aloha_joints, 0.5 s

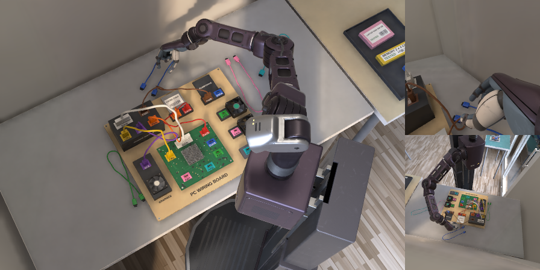R joints 16 64 -26 70 121 -44 -16, 490 -381 114, 7 66 -74, 100 -10 0, 16, tips 12 20 105, 13 59 105, 5 37 62, -8 34 55, -18 32 50. Torso joints 737. Base. Camera 126 432 1583, 10 -39 -92, -95 -33 3
[0.287, 1.121, -0.446, 1.224, 2.110, -0.775, -0.281, 0.19, 0.012, 0.020, 0.105, 0.013, 0.059, 0.105, 0.005, 0.037, 0.062, -0.008, 0.034, 0.055, -0.018, 0.032, 0.050, 0.737, 0.000, 0.000, 0.000]

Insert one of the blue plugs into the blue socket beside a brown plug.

[0.535, 0.912, -0.515, 0.873, 1.996, -0.887, -0.398, 0.17, 0.012, 0.021, 0.104, 0.012, 0.058, 0.105, 0.005, 0.036, 0.063, -0.008, 0.033, 0.055, -0.018, 0.033, 0.049, 0.737, 0.000, 0.000, 0.000]
